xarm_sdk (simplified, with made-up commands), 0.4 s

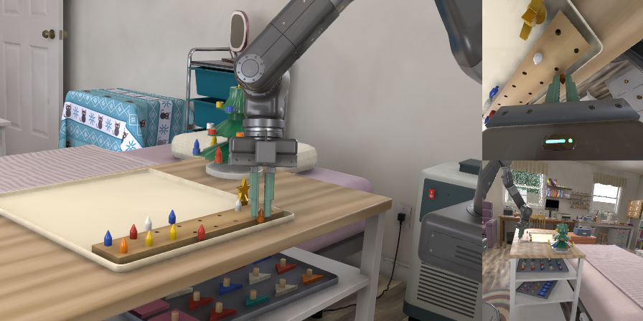R 360 311 833, -20 15 -97, -61 -80 0, 10. Base. Camera -381 1074 1158, 70 -67 -22, -68 -73 6
arm.set_servo_cartesian([359.9, 311.2, 832.9, 179.7, 14.4, -37.3])
arm.set_gripper_position(80)
base.move(0.0, 0.0, 0.0)

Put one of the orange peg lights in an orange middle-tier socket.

arm.set_servo_cartesian([361.6, 309.8, 848.1, 179.8, 14.3, -37.3])
arm.set_gripper_position(64)
base.move(0.1, 0.2, 0.0)
